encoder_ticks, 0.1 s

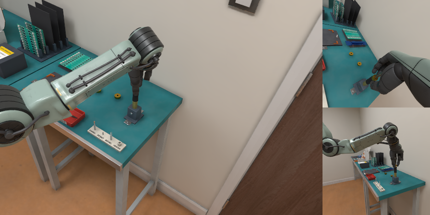R joints 40 26 84 29 -86 -50, 615 -299 151, 0 -1 -100, 97 25 0, 25, tips 19 34 148, 31 77 149, 8 78 149, -13 48 80. Torso joints 717. Camera -31 -483 702, 72 10 -69, 25 -96 13
2498,2342,3001,2378,1067,1477,25,19,34,148,31,77,149,8,78,149,-13,48,80,717

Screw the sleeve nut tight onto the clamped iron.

2514,2412,2882,2454,987,1266,25,19,34,148,31,77,149,8,78,149,-13,48,79,717
